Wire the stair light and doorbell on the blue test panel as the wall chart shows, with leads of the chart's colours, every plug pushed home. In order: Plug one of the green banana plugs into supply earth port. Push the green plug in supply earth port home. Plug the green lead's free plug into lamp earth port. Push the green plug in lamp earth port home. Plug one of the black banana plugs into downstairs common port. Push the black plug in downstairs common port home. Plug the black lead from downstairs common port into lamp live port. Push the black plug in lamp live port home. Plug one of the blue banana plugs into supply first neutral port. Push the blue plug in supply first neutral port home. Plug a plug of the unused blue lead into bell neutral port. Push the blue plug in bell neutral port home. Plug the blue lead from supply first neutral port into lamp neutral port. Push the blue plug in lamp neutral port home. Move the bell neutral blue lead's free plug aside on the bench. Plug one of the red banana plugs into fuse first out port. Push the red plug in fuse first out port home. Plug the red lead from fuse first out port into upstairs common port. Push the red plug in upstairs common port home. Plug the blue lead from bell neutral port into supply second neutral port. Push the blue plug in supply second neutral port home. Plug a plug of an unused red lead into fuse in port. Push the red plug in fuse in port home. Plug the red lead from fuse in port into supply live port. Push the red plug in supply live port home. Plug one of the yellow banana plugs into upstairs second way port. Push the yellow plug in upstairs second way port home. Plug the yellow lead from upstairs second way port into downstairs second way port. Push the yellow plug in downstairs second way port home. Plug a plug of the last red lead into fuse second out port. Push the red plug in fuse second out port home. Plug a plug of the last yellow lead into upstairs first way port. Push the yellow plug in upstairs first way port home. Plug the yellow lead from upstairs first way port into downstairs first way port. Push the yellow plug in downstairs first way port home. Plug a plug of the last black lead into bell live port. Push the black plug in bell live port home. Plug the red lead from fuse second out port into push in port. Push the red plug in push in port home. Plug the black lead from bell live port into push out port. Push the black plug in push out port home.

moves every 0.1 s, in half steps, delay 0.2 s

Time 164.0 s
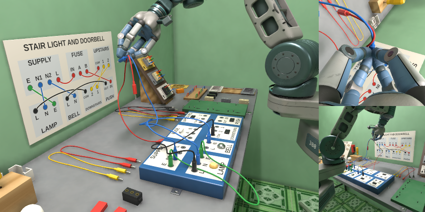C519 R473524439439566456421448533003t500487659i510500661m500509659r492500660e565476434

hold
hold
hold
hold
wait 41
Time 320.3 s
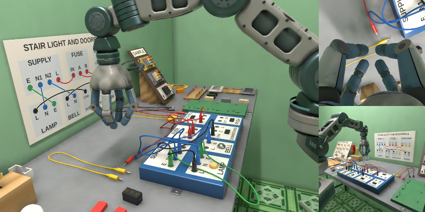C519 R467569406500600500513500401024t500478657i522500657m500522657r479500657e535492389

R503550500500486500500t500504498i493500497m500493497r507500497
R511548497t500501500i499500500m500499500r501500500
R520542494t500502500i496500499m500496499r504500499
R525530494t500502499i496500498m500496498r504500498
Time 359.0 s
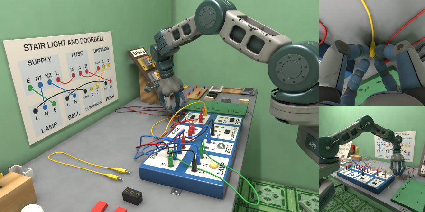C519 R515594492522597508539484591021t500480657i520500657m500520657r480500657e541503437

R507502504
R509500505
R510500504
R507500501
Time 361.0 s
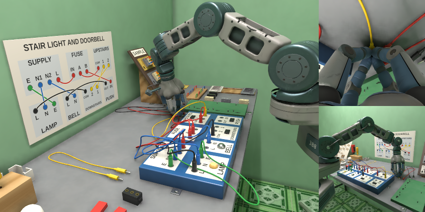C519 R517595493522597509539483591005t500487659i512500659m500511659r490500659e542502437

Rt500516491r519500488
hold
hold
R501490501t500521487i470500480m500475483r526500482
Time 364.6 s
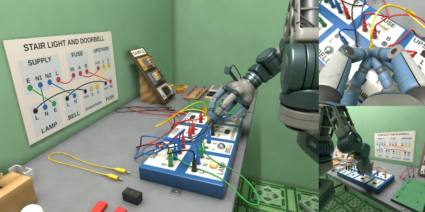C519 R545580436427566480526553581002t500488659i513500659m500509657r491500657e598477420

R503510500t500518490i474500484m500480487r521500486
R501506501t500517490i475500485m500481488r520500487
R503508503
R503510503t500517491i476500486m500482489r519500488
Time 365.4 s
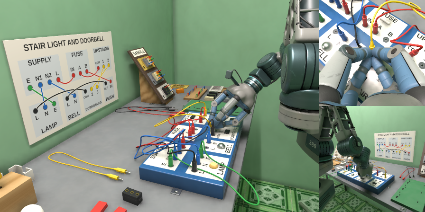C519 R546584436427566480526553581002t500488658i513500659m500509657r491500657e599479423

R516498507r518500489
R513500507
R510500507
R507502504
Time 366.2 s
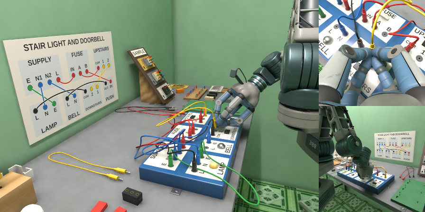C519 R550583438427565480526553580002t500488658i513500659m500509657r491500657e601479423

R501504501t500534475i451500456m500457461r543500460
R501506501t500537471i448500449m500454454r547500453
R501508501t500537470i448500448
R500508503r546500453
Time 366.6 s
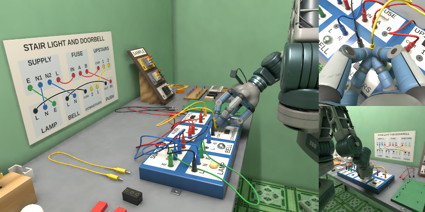C519 R550584438427565480525554580000t500489658i513500660m500508656r492500657e601480423

R500508503
hold
hold
hold
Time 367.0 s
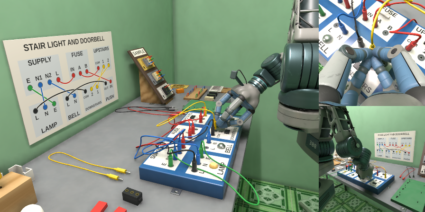C519 R550585437427565479525554580000t500490657i514500660m500508656r492500657e602480424

R500500500500500500500
hold
hold
hold
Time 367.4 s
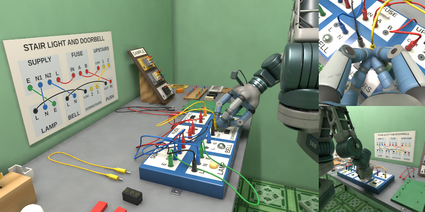C519 R550585437427565479525554580000t500490657i514500660m500508656r492500657e602481424

R499500501t500534473i449500451m500457458r544500456
Rt500522485i463500471m500471476r531500475
Rt500503496i488500491m500496495r505500494
Rt500492500i503500497m500510501r490500500
Rt500491501i504500498m500510502r490500501
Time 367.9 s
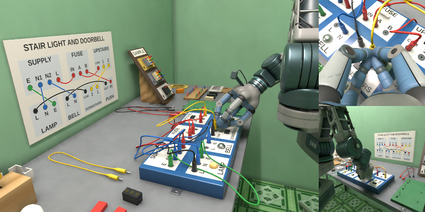C519 R550585438427565479525554580001t500489657i514500659m500509656r491500657e602481424

Rt500492501i505500499m500508502
Rt500497501r496500501
Rt500501500i501500500
R500500500501496496500t500499500i502500501m500503500r497500500
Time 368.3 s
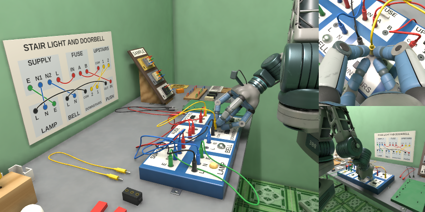C519 R550585438427565479525554580019t500480658i518500657m500518658r482500657e602480424

R499500501505488486500r498500500
R494500503508480477500t500497500i504500500m500504500r496500500
R493500502509478476500i503500500m500502500r497500500
R492498500509478476500t500498500i504500500m500502500r496500501
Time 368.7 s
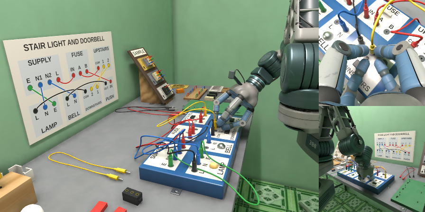C519 R550585438437574475523548585023t500479658i520500657m500521658r480500657e597478422

R492496500512476476500i503500500r496500501
R490494499514476477500r495500501
R490494496514476477500
R490496496514476477500r499500500
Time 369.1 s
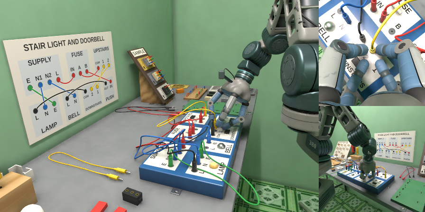C519 R549584438453584473516538591026t500477658i523500657m500523658r477500657e588474414

R489496497515476478500i499500500r501500500
R489496497517476480500
R490496499518476481500
R490496496518476481500
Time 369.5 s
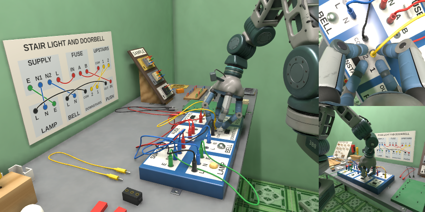C519 R547584437471593476504526596026t500477658i523500657m500523658r476500658e582472407

R490496496518478481500
R493496496519478483500t500501500i499500500r501500500
R494496497521476484500
R494498497521476484500t500502499i498500499m500497499r503500499
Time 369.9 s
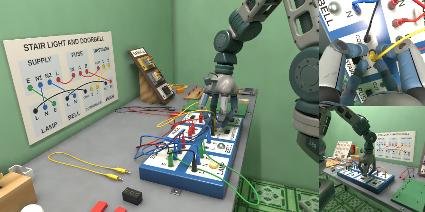C519 R545583437489598487488512599026t500478658i522500657m500523658r477500658e578471399

R496500496521476484500t500509496i487500494m500485494r514500494
R496500496518480487500t500503499i497500499m500496499r504500499
R497498497511490494500t500509496i487500494m500487493r513500494
Rt500513493i480500489m500481488r519500489
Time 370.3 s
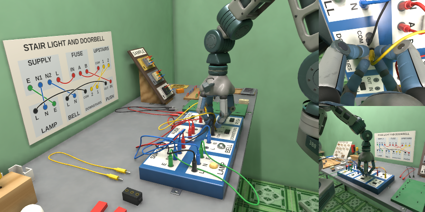C519 R545583436499600498475501597012t500484655i515500654m500514655r485500655e575471392

Rt500496502i505500503m500506503r495500503
Rt500503499i494500497m500494497r507500497
Rt500516490i475500483m500475483r526500482
Rt500529479i459500464m500459464r542500463
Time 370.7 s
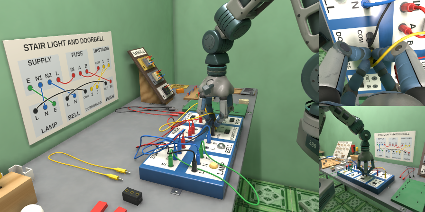C519 R545583436500600500474500597008t500485655i513500654m500512654r487500655e576471391

Rt500528479i460500464m500460464r541500463
R500502500
R500508500
R500514500
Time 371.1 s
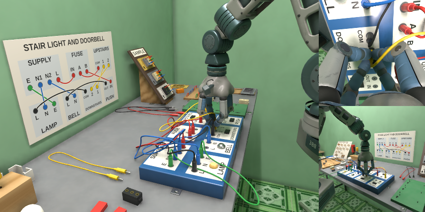C519 R545583436500600500474500597004t500487653i512500653m500510653r489500654e575471391

R501518499
R501522499
R501522499
R501522499
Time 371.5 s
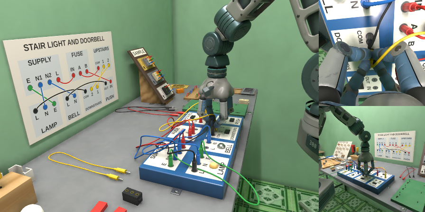C519 R545585437500600500474500597004t500487653i512500653m500510653r489500654e575471392

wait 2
R500514497t500525483i463500468m500464468r537500467
R500508497t500522485i466500472m500467472r534500471
Rt500516491i475500482m500475482r526500481
Rt500502499i494500496m500495497r506500496
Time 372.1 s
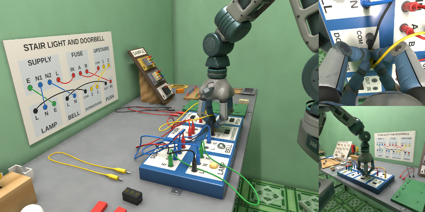C519 R545585437499600500474500597004t500487653i512500653m500510653r489500654e575471392

Rt500491504i509500504m500510504r491500503
Rt500490504i512500504m500513504r488500504
Rt500490504i512500505m500514505r487500505
R500498500t500496502i507500503m500508503r493500503
R501476501t500499500i502500501m500502501r498500501
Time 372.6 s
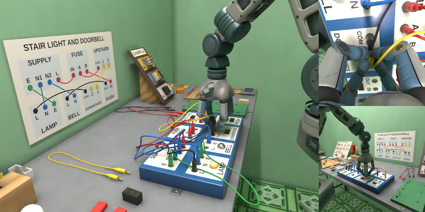C519 R545586436500600500474500597024t500478657i521500657m500521657r479500657e574472392

R500456503
R500440506t500501499i499500499r501500499
R502430507
R503426514
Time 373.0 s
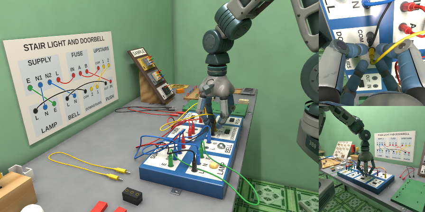C519 R545580437500600500474500597028t500477658i524500658m500524658r476500658e577469388

R502430521
R495442537
R486456553
R477474564499512499500
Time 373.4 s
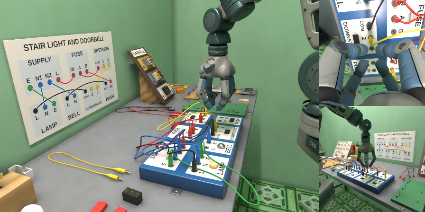C519 R545565440499600500474500597027t500477657i523500657m500523658r477500657e580467386

R472486570499526499500
R469494570500540500500
R468498569503552500500
R465500569503558500500
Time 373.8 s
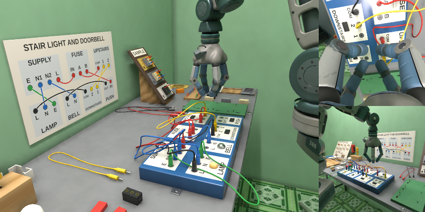C519 R539559455500600499491501600027t500477657i523500657m500523658r477500657e574470397

R463502567500560500500
R465504569501560501500
R466506567501560501500
R465506566501558501500e472536559
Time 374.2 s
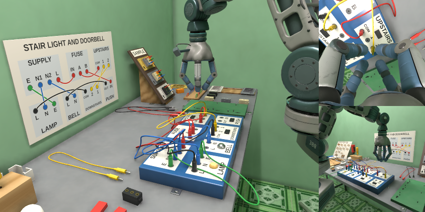C519 R532559470501600500534500594027t500477657i523500657m500523658r477500657e567475410

R466508567501558501500
R466512567501558501500
R466516567501558501500t500501500i499500500m500499499r501500500
R467526563501548501500t500503499i495500498m500494498r505500498
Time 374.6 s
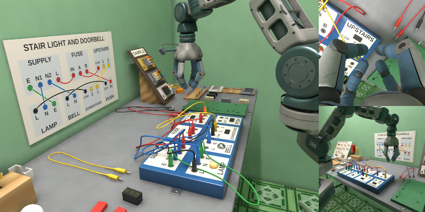C519 R525561484501600500570500571027t500477657i523500657m500523658r477500657e561482424

R471538553501534501500t500503500i497500500m500497500r503500500
R481554537501518501500t500502499i496500498m500496498r504500498
R488566524t500501501i500500501m500500501r500500501
R493568510t500502499i497500499m500497498r503500499
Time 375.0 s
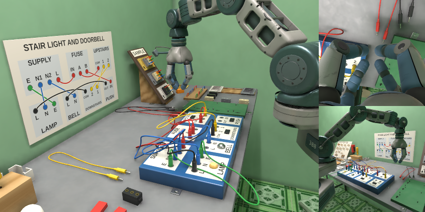C519 R519569495501600500586500550020t500480657i519500656m500520657r480500657e556491435

R496564504t500498501i502500501m500502501r498500501
R499552501t500502499i497500499m500496499r503500499
R501538501t500498501i502500501m500503501r498500501
R500520500t500502499i497500499m500497499r503500499
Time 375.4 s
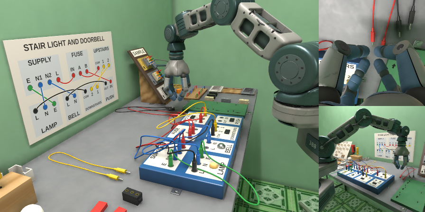C519 R518581497500600500587500550019t500480657i519500656m500519656r481500656e554496439

Rt500505498i493500497m500494497r507500497
hold
hold
Rt500494502i508500503m500508503r492500503
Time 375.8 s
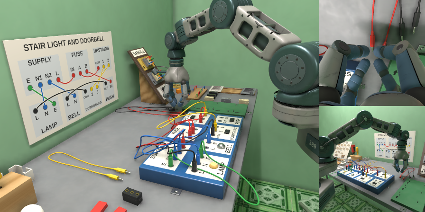C519 R518585497500600500586500550013t500483656i515500655m500515655r485500655e554497439

hold
Ri509500503
hold
Ri501500500m500501500r499500500
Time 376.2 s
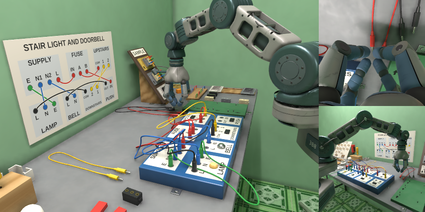C519 R518585497500600500586500550021t500480657i519500657m500520657r481500657e554497439

Rt500503499i494500498m500495498r505500498
Rt500502500i498500500m500498500r501500500
Rt500502499i497500499m500497499r503500499
Rt500498501i502500501m500502501r498500501
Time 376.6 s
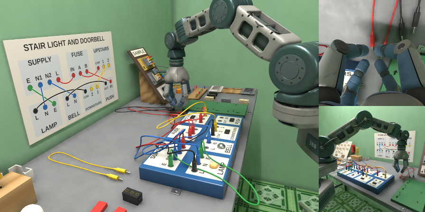C519 R518585497500600500586500550019t500481657i519500656m500519656r481500656e554497439

Rt500502499i497500499m500497499r503500499
Rt500504499i494500498m500494498r506500498
hold
Rt500498501i502500501m500502501r498500501
Rt500494501i508500502m500507502r493500502
hold
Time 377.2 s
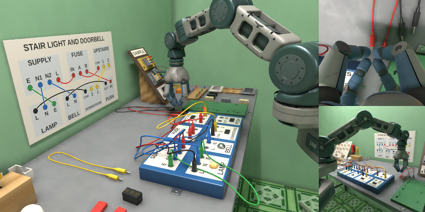C519 R518585497500600500586500550012t500484656i514500655m500514655r486500655e554497439

hold
Rt500499501
hold
Rt500502499i495500498m500495498r505500498
Rt500503500i497500500m500498500r502500500
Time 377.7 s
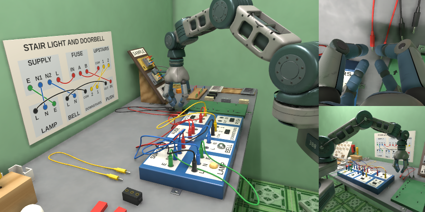C519 R518585497500600500586500550025t500478658i522500657m500522657r478500657e554497439

Rt500503499i496500499m500496499r504500499
Rt500504499i495500498m500495498r505500498
Rt500501500i499500500m500499500r501500500
Rt500503499i496500498m500496498r504500498
Rt500498501i503500502m500503502r497500502
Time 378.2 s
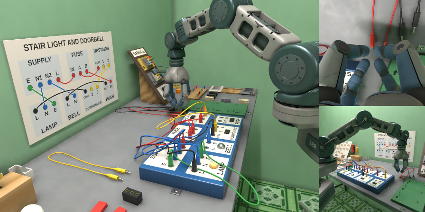C519 R518585497500600500586500550016t500482656i517500656m500517656r483500656e554497439

Rm500503502r497500502
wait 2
R497512500498498493500
R493524502497498486500
R489532506494496478500
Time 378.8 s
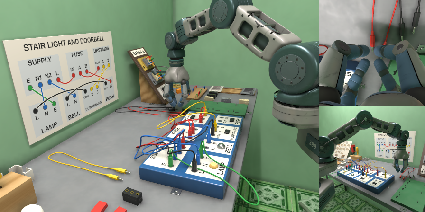C519 R518586497503600499586497551020t500480657i519500657m500519658r481500658e553498439

R489530506494496472500
R490530502494496475500
R494530497495496482500
R500524500498498490500
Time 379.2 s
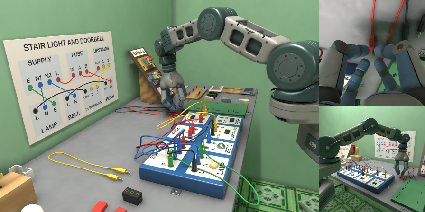C519 R516592498519598495583486553020t500480657i519500657m500519658r481500658e544508446

R500514500
R501506499
hold
R500500500
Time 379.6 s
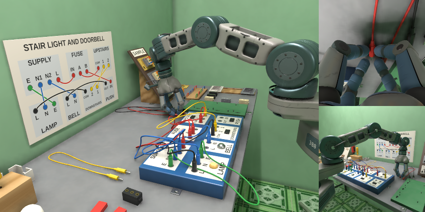C519 R516596498523597495582483554020t500480657i519500657m500519658r481500658e542511448

Rt500504500i495500500m500495500r505500500
hold
Rt500505500i495500500m500495500r505500500
Rt500505500i495500500m500495500r505500500
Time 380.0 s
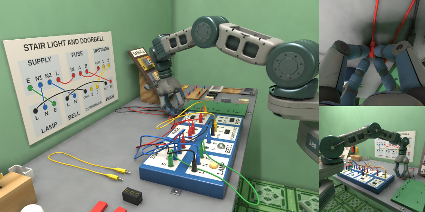C519 R516596498523597495582483554013t500484657i516500657m500516658r484500658e542511448

Rt500505500i495500500m500495500r505500500
Rt500505500i495500500m500495500r505500500
Rt500506500i494500500m500494500r506500500
Rt500504499i493500499m500494499r506500499
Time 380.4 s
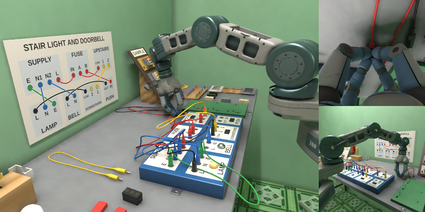C519 R516595498523597495582483554006t500487658i513500659m500512658r488500658e542511448

Rt500504498i494500497m500495497r505500497
Rt500508495i488500493m500488493r512500493
Rt500513492i481500488m500482488r518500488
Rt500515492i479500487m500480488r520500488
hold
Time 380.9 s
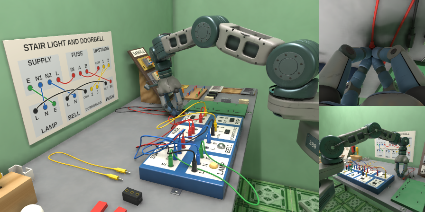C519 R516595498523597495582483554003t500487658i513500659m500510658r490500658e542511448

hold
R500490500t500520488i471500481m500474482r526500482
R501476499t500521487i468500478m500472480r529500480
R501456499t500522486m500471479r529500479
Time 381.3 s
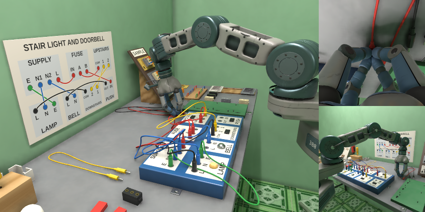C519 R516595498523597495582483554003t500487658i513500659m500509657r491500658e542511448

R501438496500498500500
R504420490500492506500
R507410481502482513500
R512404470502472521500e552408434
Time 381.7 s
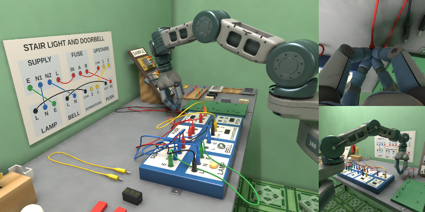C519 R516585497523597495582484555002t500488658i513500659m500509657r491500657e544503446

R518404461502464530500
R526412450499460533500
R525422433496458533500
R525440422494460533500
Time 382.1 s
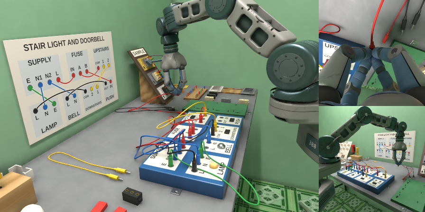C519 R519565491506600500570496572002t500488658i513500659m500509657r491500657e557484431

R526454415491460533500
R526468409488460533500
R525480407485458533500
R523492409481458532500
